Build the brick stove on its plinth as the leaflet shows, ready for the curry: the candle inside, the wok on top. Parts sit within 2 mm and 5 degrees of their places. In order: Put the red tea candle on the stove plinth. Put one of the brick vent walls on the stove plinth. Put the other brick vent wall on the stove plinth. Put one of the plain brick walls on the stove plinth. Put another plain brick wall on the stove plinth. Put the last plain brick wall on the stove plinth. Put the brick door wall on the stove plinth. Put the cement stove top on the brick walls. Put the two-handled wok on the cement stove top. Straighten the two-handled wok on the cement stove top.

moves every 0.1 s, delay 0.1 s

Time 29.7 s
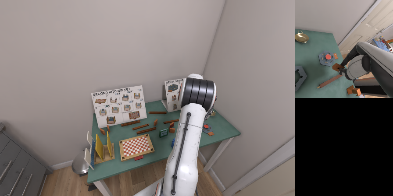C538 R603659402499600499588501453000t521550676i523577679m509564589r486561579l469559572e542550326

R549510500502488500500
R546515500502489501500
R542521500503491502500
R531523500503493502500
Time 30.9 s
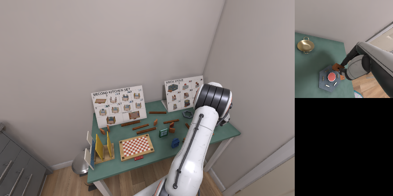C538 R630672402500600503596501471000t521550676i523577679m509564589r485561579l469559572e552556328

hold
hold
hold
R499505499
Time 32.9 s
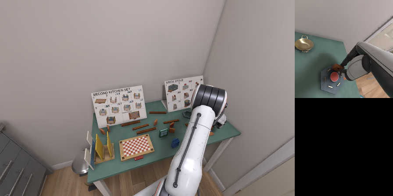C538 R630679403504600502595497470003t521546677i524576679m509564589r485561579l469559572e553559331

Rt501490499i498519499m500499508l500500504
Rt501492500i497520499m500497510r500497508l500499505
Rt501497500i499511499m500499509r500498505l502497508
Rt500503500i500500499m500501505r501496506
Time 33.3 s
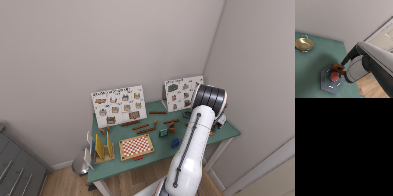C538 R630680403504600502595497470019t521538676i521596679m509561599r485558586l469558578e553559331

Rt500505500m500501505r501498505l501499503
Rl500500503
Rr500500503
Rm499500502r500501502
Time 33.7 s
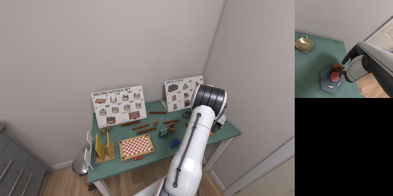C538 R630680403504600502595497470013t522542676i522591678m509562604r486556591l469556583e553559331

Rr499501502l501499501
hold
R499498500t500497500i500503500r500501501
R500491499t500491500i500508500
R498482499t500491500i499508500
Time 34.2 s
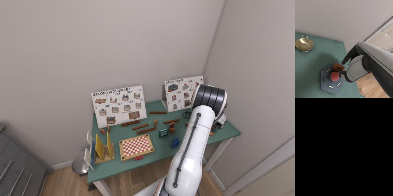C538 R630678403504600502595497470018t521539676i522594678m509562605r486557593l470555584e553559330

R487473501500499501500i499506500
R473470503500497502500
R460475505499496501500
R451484506498495501500
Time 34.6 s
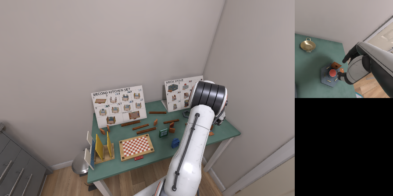C538 R619667404503600503596498473026t521533676i522600678m509562605r486557593l470555584e546551326

R447491506498494502500
R446493506498494502500
R445494506498495502500
R445496506499494502500
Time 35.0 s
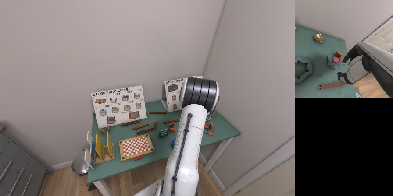C538 R596664407502600500598499482027t521533676i522600678m508562605r486557593l470555584e536547323

R446497505499494502500
R445497504499494502500
R444497505499493501500
R445498504499493501500
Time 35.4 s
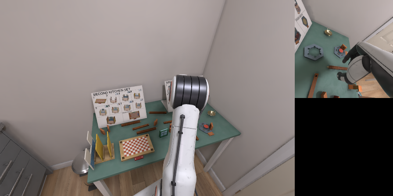C538 R573662409501600499600499491027t521533676i522600678m509562605r486557593l470555584e527544321

R445498504499493501500
R446498503499494501500
R445498502499493502500
R445498502500493502500
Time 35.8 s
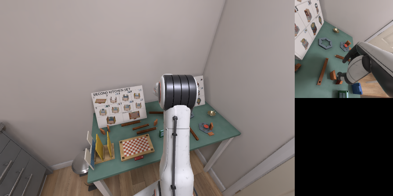C538 R549661411501600498600499501027t521533676i522600678m509562605r486557593l470555584e519542319

R446498502500493501500
R446499501499492501500
R445499500499492501500
R446498500500492501500
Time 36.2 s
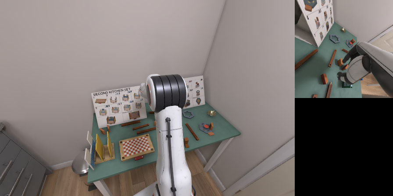C538 R522661412502600498599499514027t521533676i522600678m509562605r486557593l470555584e511543318

R445498500500492501500
R446499499500492501500
R446499499499492501500
R446499498499492501500
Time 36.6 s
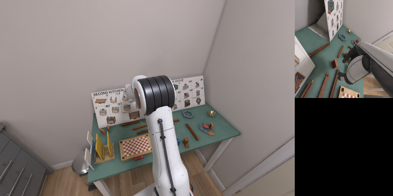C538 R501660412502600498597498524027t521533676i522600678m509562605r486557593l470555584e503544318

R445499498500491501500
R445499497500491501500
R447500496499491501500
R447500496499491500500
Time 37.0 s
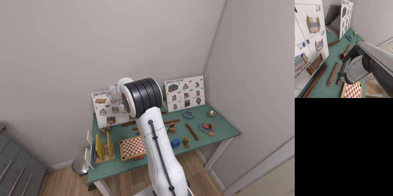C538 R477660410503600497593498537027t521533676i522600678m509562605r486557593l470555584e494547318

R446500496499490500500
R446500495499490500500
R446501493498490500500
R446502493497489500500
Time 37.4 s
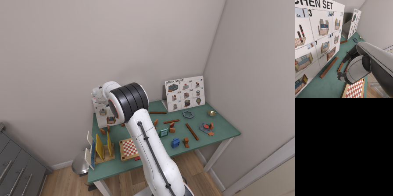C538 R453660408506600496587497550027t521533676i522600678m509562605r486557593l470555584e484552318

R447502492497489499500
R448503491497489498500
R448505490495488497500
R448507488494486496500
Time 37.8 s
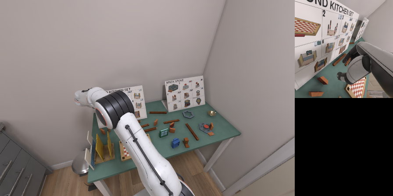C538 R430662404512599491576497564027t521533676i522600678m509562605r486557593l470555584e471561319

R452509486493486495500
R457512486492486494500
R466516487491487493500
R475518488491489493500
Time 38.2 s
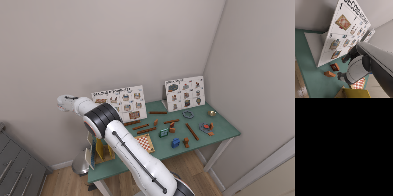C538 R411667397525595483561498579027t521533676i522600678m509562605r486557593l470555584e459576320

R487517494494494495500
R495515498497498498500
R501509501
hold
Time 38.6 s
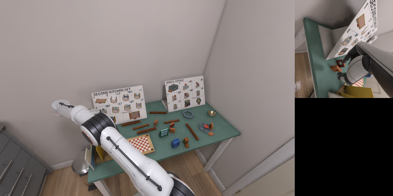C538 R408674395531593479557500582027t521533676i522600678m509562605r486557593l470555584e455586321

hold
R501499500500500500500
hold
hold
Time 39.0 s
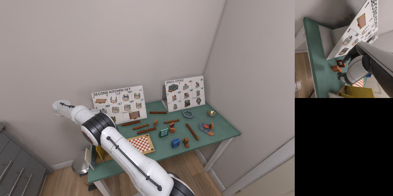C538 R408674396531593479557500582027t521533676i522600678m508562605r486557593l470555584e455586321

hold
hold
R502499499
R503499500
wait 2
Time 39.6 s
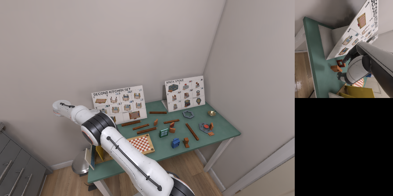C538 R408674396531593479557500582027t521533676i522600678m509562605r486557593l470555584e455585321

hold
R501507498
R500515497500499500500
R500516498
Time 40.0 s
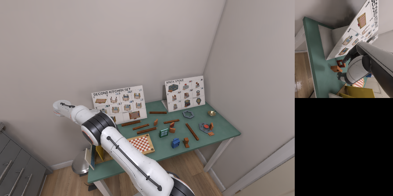C538 R408676395531593479557500582027t521533676i522600678m508562605r486557593l470555584e454587321

R501511499
R501507500
R501505500
hold
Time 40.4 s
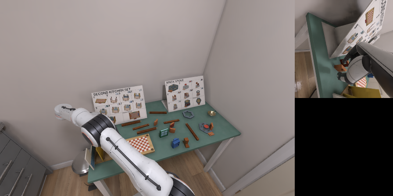C538 R408681395532592479556500583027t521533676i522600678m508562605r486557593l470555584e454589322

R502500499
hold
hold
Rt500503500i500497500
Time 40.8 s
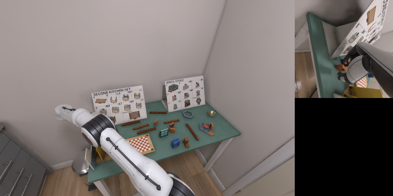C538 R408682395531593479556500583026t521533676i522600678m509562605r486557593l470555584e454588322

Rt500505500i500494500
hold
Rt500504500i500494500
Rt500503500i500494499
Rt500503500i500494499
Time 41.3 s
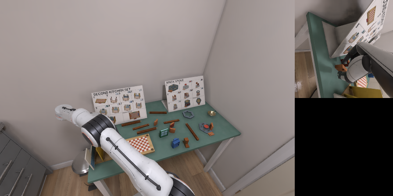C538 R408682395531593479556500583018t522539676i522593678m509562605r486557593l470555584e454588322

Rt500503500i500495500
Rt500504500
Rt500504500i500496500
Rt499504500i500495500
